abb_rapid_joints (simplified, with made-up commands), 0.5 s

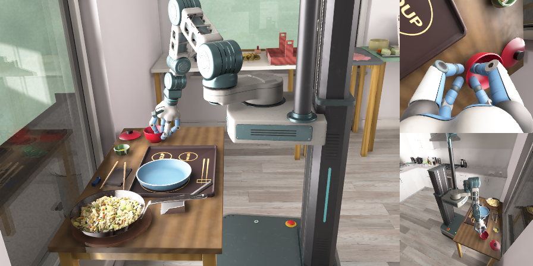R joints -35 87 52 115 -9 -5 17, 486 -190 48, 31 -14 -94, 32 -92 24, 23, tips 0 -20 158, 22 0 157, 0 22 157, -22 0 157. Torso joints 544. Base. Camera 50 1271 693, 17 -90 -40, -99 -17 -4
MoveAbsJ [-34.9,87.0,52.4,115.3,-9.2,-5.3,17.5], v10, fine, tool0;
g_MoveTo 23.5;
Set_thumb [0.0,-20.4,157.6];
Set_index [21.9,0.0,157.3];
Set_middle [0.0,22.1,157.4];
Set_ring [-22.1,0.0,157.5];
Set_torso [544.0];
Set_base [0.0,0.0,0.0];

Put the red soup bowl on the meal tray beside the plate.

g_MoveTo 5.5;
Set_thumb [0.0,-9.9,157.7];
Set_index [13.0,0.0,157.5];
Set_middle [0.0,12.9,157.4];
Set_ring [-12.9,0.0,157.5];
Set_base [-0.1,0.0,0.0];
